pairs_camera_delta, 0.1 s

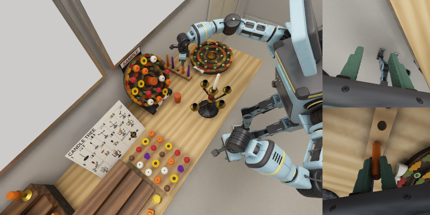R 163 -334 1249, 10 47 88, 16 -88 45, 14. L 313 217 805, 10 46 88, -13 -87 47, 44. Base. Camera 1113, -11 -46 -88

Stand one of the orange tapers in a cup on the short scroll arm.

R: position x=-1 y=-6 z=-31 rotation rx=-0.1 ry=-0.2 rz=-0.4 grip=-14 | L: position x=+0 y=+0 z=+0 rotation rx=+0.0 ry=+0.0 rz=+0.0 | base forward=+0 left=+0 turn_left=+0.0
